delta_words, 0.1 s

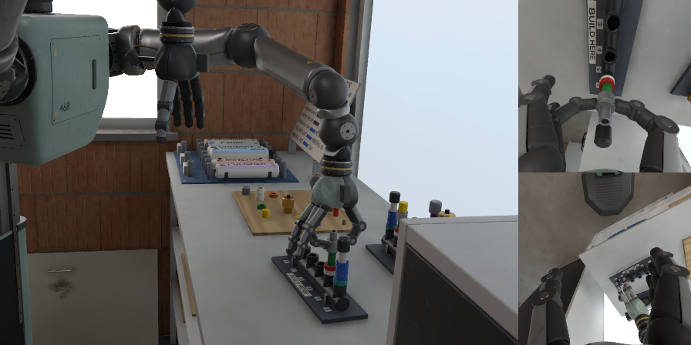R -140 213 1057, 0 100 0, 20 0 98, 126, tips 0 -75 145, 23 74 147, 0 74 147, -23 74 147. L 163 452 1095, 0 99 -14, 96 4 29, 18, tips 0 20 129, 23 -78 145, 0 -16 131, -23 -78 145. Base. Camera 573, 1 27 96, 100 -4 0

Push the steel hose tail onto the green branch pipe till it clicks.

R tipaway 0 L right 1 down 9 away 1 close 14t500499500i500500500m500501500r500500500 B500500500
